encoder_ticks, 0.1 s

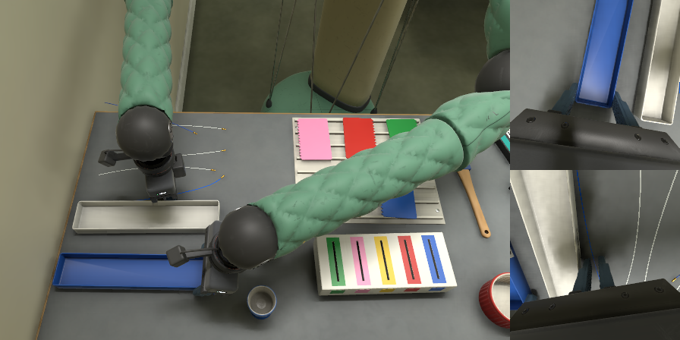R joints 49 3 -58 63 41 -91 84, 860 108 862, 0 0 -100, -61 -79 0, 14. L joints 42 33 -46 72 62 -66 -30, 936 274 868, 26 -33 -91, -78 -63 0, 60. Torso joints 885. Camera 1029 472 1590, -38 -31 -87, -64 77 1
2601,2087,1390,2769,2511,1008,3007,14,2529,2425,1521,2864,2753,1300,1707,60,885

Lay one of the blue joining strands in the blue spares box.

2600,2086,1390,2767,2511,1010,3006,11,2529,2425,1521,2864,2754,1299,1707,57,884
